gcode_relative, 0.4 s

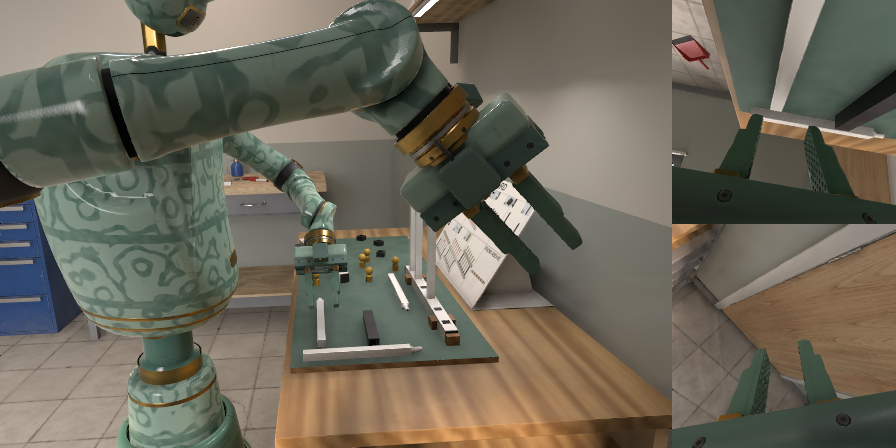R 510 -520 340, 67 -11 -73, 66 -36 66, 28. L 322 1 78, 2 -70 -71, 100 -1 3, 40. Base. Camera 319 -891 455, 4 97 -23, 100 -5 -3

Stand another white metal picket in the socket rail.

T2 G91 G1 X-5.5 Y-3.1 Z-5.0 A-0.2 B0.9 C0.3 S40.0
